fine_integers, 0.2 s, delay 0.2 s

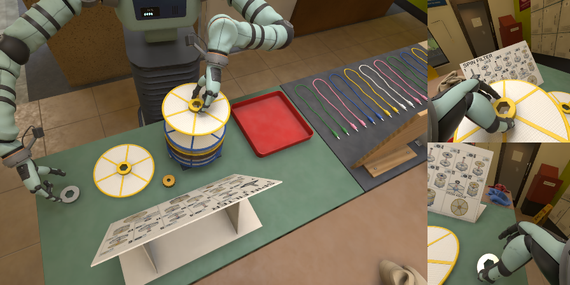R 640 -395 73, 5 50 -87, 100 -9 0, 46, tips 13 -1 105, 13 79 105, 5 36 62. L 552 30 238, 5 -50 -87, -100 -10 0, 27, tips 13 -13 104, 13 -66 105, 5 -37 55. Base. Camera 1002 -94 772, -50 21 -84, 27 96 9
64003,-39453,7309,-20165,-18511,-5460,4622,1274,-103,10457,1273,7937,10544,531,3620,6232,55175,3020,23778,20288,-18452,5442,2654,1327,-1258,10432,1330,-6637,10539,535,-3706,5511,0,0,0

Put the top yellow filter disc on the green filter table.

64038,-39443,7293,-20149,-18511,-5457,4660,1274,-158,10459,1280,8014,10540,531,3622,6245,58864,8973,26634,21880,-16894,5876,1168,1432,-3149,10048,1500,-4661,10140,534,-3707,5425,-15,-13,0
